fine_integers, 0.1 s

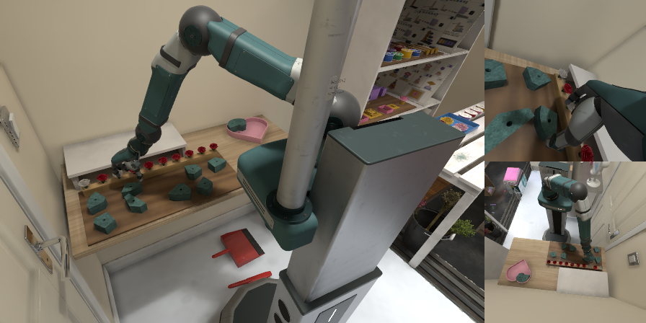R 466 462 89, 4 -4 -100, 62 78 0, 50, tips 15 2 124, 15 91 125, 6 43 74. Base. Camera -331 417 734, 70 -36 -61, -41 -91 6
46647,46219,8917,10212,29208,-326,4995,1483,238,12425,1471,9121,12500,614,4346,7406,0,0,0

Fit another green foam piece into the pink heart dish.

46642,46181,8557,10147,29182,-308,4891,1486,393,12426,1473,8930,12499,616,4358,7351,0,0,0
